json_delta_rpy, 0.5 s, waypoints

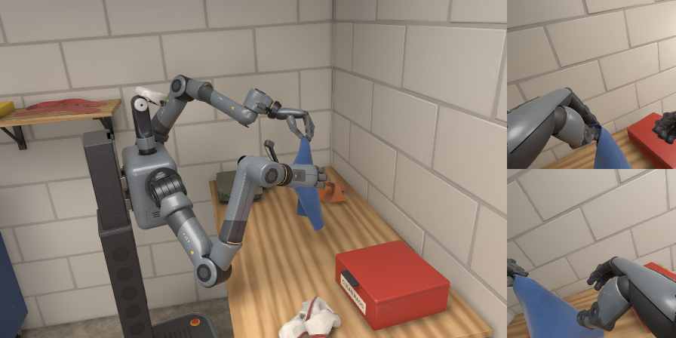R 487 -409 351, 49 72 -49, 83 -56 0, 50, tips 17 14 124, 27 80 125, 6 80 125, -16 80 121. L 557 -283 431, 19 -48 -86, -91 24 -34, 0, tips 16 -37 124, 24 -51 125, 6 -52 126, -13 -47 121. Base. Camera -80 -1425 844, 33 87 -37, 92 -38 -6

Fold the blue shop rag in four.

{"right": {"position": {"x": 11.6, "y": 48.7, "z": 0.1}, "rotation": {"roll": -2.1, "pitch": 1.1, "yaw": -6.0}, "thumb": {"thumb_x": 0.1, "thumb_y": -0.3, "thumb_z": 0.0}, "index": {"index_x": 0.3, "index_y": 0.2, "index_z": 0.0}, "middle": {"middle_x": 0.0, "middle_y": 0.1, "middle_z": 0.0}, "ring": {"ring_x": -0.4, "ring_y": 0.2, "ring_z": 0.0}}, "left": {"position": {"x": 22.2, "y": 26.8, "z": -1.8}, "rotation": {"roll": 0.2, "pitch": -0.1, "yaw": 10.8}, "thumb": {"thumb_x": 7.2, "thumb_y": -42.6, "thumb_z": -23.5}, "index": {"index_x": -2.0, "index_y": 26.0, "index_z": -13.1}, "middle": {"middle_x": 0.0, "middle_y": 14.6, "middle_z": -8.1}, "ring": {"ring_x": -0.5, "ring_y": -0.7, "ring_z": -0.2}}}
